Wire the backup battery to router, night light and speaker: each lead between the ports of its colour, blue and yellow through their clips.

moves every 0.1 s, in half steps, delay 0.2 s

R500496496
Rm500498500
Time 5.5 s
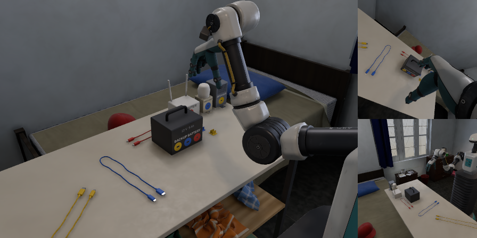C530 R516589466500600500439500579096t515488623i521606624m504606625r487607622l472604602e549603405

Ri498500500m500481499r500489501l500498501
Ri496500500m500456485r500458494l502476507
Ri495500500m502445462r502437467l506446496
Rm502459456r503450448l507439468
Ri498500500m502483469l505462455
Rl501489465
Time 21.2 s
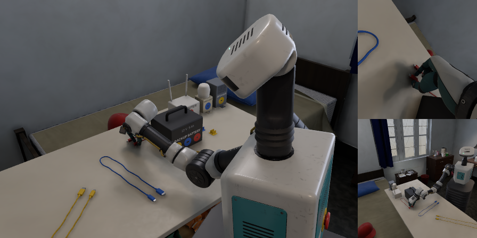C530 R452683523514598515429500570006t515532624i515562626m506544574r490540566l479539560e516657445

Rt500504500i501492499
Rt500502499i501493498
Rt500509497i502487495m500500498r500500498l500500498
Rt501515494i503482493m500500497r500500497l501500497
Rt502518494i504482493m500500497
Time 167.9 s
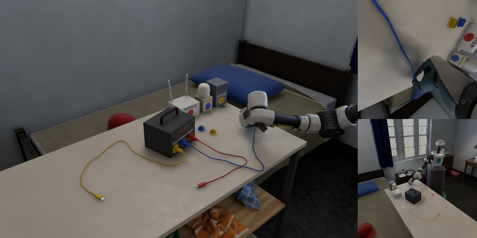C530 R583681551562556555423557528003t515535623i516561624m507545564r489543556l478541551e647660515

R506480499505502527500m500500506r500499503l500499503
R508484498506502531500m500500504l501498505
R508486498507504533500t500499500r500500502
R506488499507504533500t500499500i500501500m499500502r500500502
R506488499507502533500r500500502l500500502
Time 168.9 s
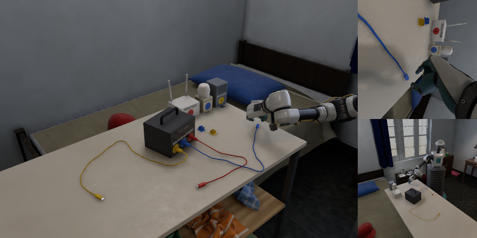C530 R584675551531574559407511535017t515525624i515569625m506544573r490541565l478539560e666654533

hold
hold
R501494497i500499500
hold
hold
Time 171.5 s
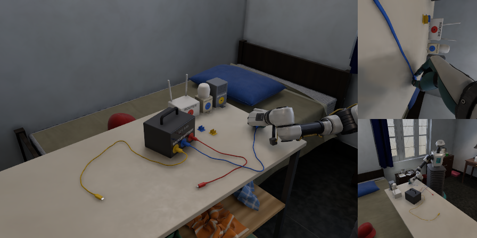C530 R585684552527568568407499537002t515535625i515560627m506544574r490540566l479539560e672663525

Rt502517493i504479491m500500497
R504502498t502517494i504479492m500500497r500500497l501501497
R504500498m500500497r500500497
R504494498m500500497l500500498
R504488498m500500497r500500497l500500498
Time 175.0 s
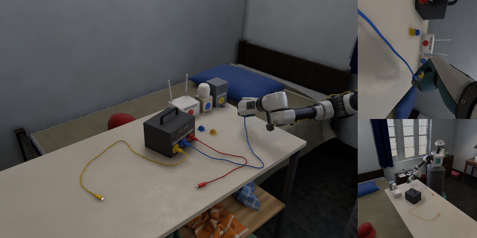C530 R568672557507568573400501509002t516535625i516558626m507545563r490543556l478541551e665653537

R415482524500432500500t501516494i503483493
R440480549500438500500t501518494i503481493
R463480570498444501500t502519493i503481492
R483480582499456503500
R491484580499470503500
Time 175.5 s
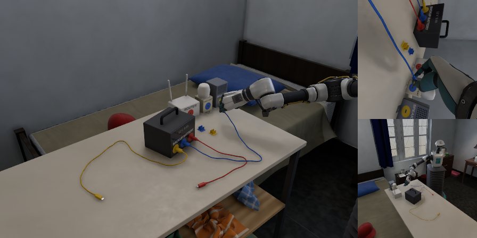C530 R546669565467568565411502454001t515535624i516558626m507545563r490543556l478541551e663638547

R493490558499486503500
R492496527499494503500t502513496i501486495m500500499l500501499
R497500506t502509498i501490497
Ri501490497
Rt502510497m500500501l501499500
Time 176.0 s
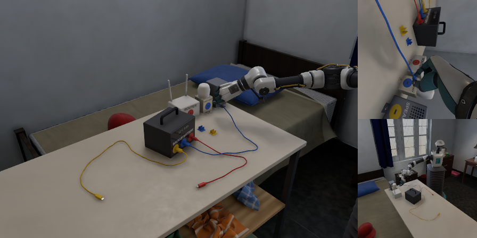C530 R542667579454568557422500438001t515535624i516558626m507545563r490543556l478542551e661625552

hold
hold
hold
hold
R505494497
hold
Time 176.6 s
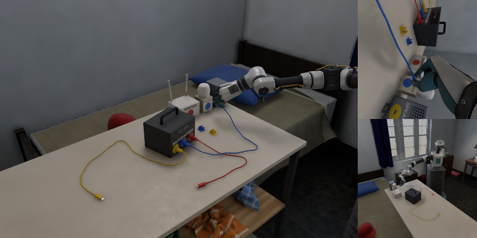C530 R542667579454568557422500438002t515535625i516558626m507545563r490543556l479541551e660626551

hold
hold
R503502501
R497510504
R493520508
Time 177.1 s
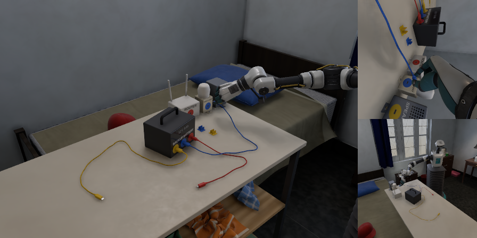C530 R542667579454568557422500438002t515535625i516558626m507545563r490543556l479541551e660626551

R489528513
R488532516
R488530516499500498500
R490518515
R491506512
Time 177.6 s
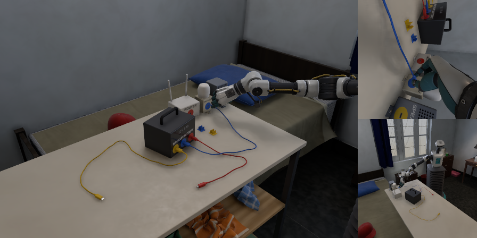C530 R539675583455568557422500438002t515535625i516558626m507545563r490543556l479541551e655635546

R493500508
R497496506
R499496503
R501494502i501489496
Rt500512496i502487495
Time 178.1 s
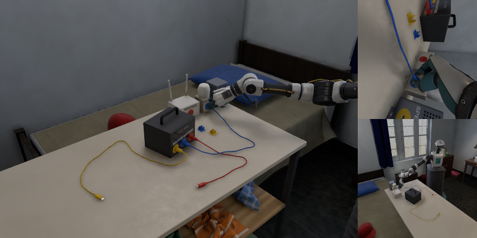C530 R536677586455569557422500438002t516535625i516558626m507545563r490543556l479541551e649639541

Rt500514496i502485495
Rt500515495i503484495m500500499
Rt500517494i503482494
Rt500518493i503480492l500501500
Ri503480492
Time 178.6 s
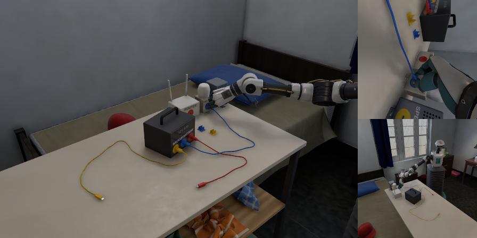C530 R536677586455569557422500438001t516536624i516558627m507545563r490543556l479541551e648639540

hold
hold
Rt501526489i505473487m500500501
Rt502531486i506469484
Ri506468484
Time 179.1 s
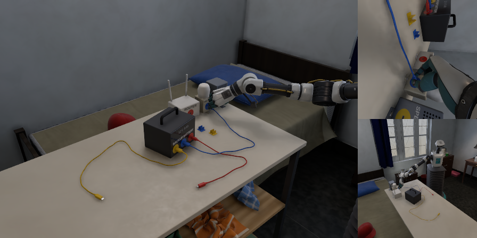C530 R536677586455569557422500438001t516535624i516557626m507545563r490543556l478542551e648639540

hold
Rm500500499
hold
hold
R502494504
R501494506
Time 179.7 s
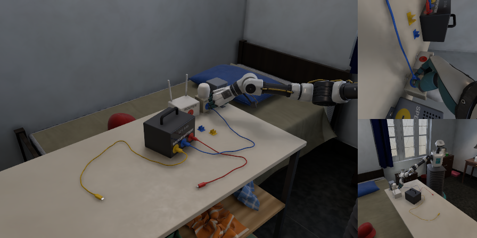C530 R536677586455569557422500438000t516536624i517557626m507545563r490543556l478542551e648639540

R499494507
R499494507
hold
hold
R501496506
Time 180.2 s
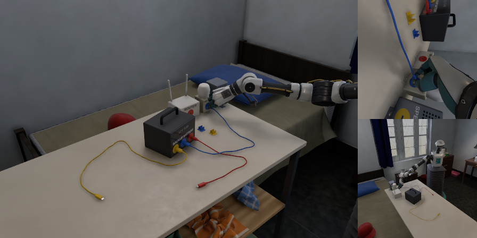C530 R536677586455569557422500438000t516536624i517557626m507545562r490543556l478542551e647638540

hold
hold
R500496509t503531485i506467482
R500496512
R498496513t502532485
R498496513503502501500
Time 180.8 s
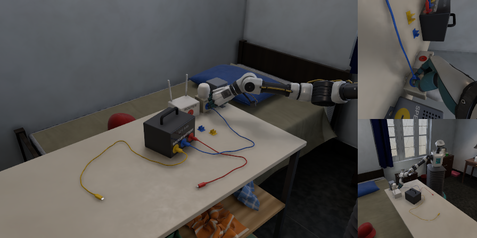C530 R536677586455569556422500438000t517536624i516557626m507545562r490543556l478542551e647638540

Rt501531485
hold
hold
hold
hold
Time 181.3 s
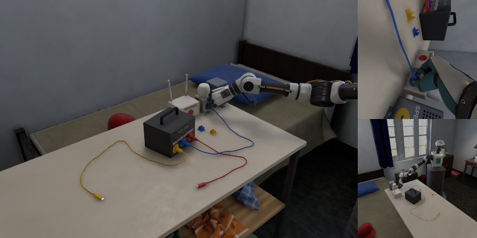C530 R535677587455569557421500438000t517536624i516557626m507545562r490543556l478542551e645638539

R505494504
R505494502
R509496500
R510494497
hold
hold
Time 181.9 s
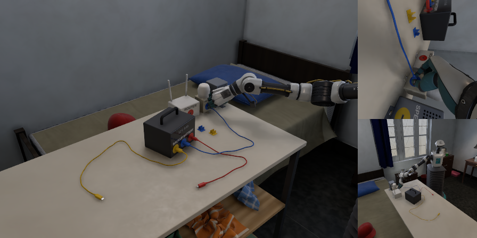C530 R536677587455569557421500438000t515536624i516558626m507545562r490543556l478542551e647638540

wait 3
Rt501517494i503482493
Rt501500500i500499500
Rt500498500i500502500
Rt500496500i500504500
Rt500491500i499509499m500500502r500499502l500499501
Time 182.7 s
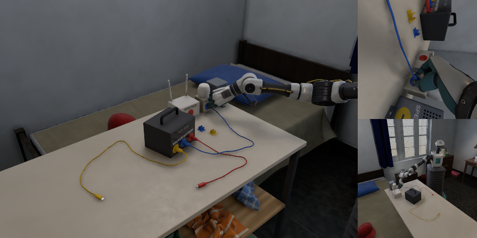C530 R536677587455569557421500438001t515536624i516559627m507545562r490543556l478542551e648638540

Rt500492500i499508498m500497504r500498504l501498505
Rt500496500i499504499m500500505r500499503l500499503
Rm500500504r500499507l500498505
R504492495i500498500m499500507l500499504
R506486494r500499505
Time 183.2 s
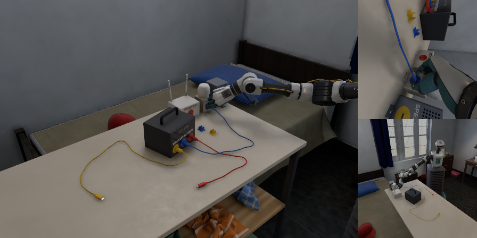C530 R536677587455569558421500438014t515527624i515568625m507543566r490541560l479540554e648638541

R510474490m500500505
R516462484l501500501
R520458478
R520462478l500500501
R515472481
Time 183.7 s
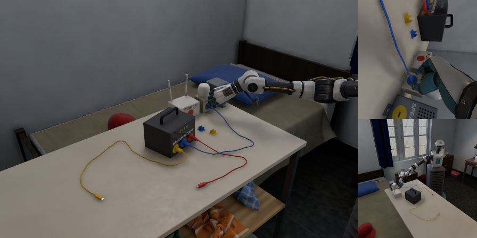C530 R537673585455569558421500438013t515527624i515566625m506543574r490540566l479539558e651636544

hold
hold
hold
hold
hold
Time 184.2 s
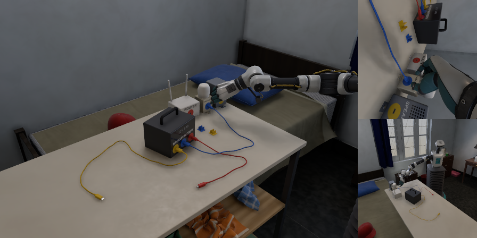C530 R540668582455569558421500438013t515527624i515566625m507543574r490540566l478539559e656631548

R503492480496506497500t500498500i500503500
R499490457493514495500
R496488425486524492500t500498500i500502500
R493484399481534490500
R489482380476542490500
R488480374474546489500
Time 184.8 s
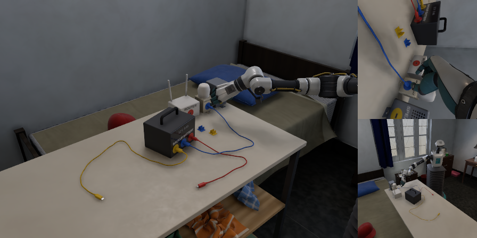C530 R540667575463573557416500446016t515525624i515569625m507543574r490540566l478539559e655635546

R487482372472548490500
R487484375471548493500
R486490378472548495500
R486492378471548497500
R484496379470548500500
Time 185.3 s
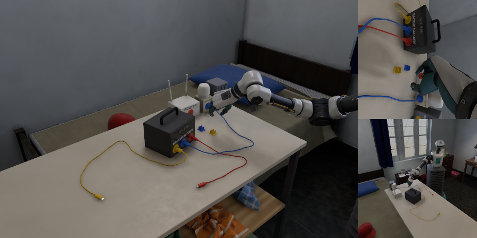C530 R538664543491588547401499483016t515525624i515569625m507543574r490540566l478539559e638653522

R482500380470550503500
R478506380467552507500
R476508381469552510500
R477514383471552514500
R475518384470554516500
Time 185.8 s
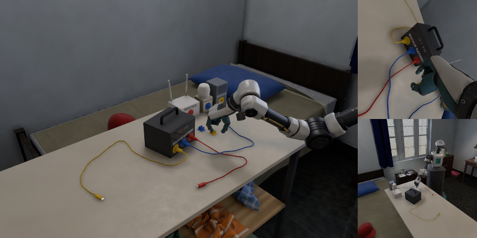C530 R534665511506598521404500527016t515525624i515569625m507543574r490540566l478539559e624656491

R472522386472554520500
R471524384474554523500
R471528388475554525500
R474526398479550525500
R480522422486538521500
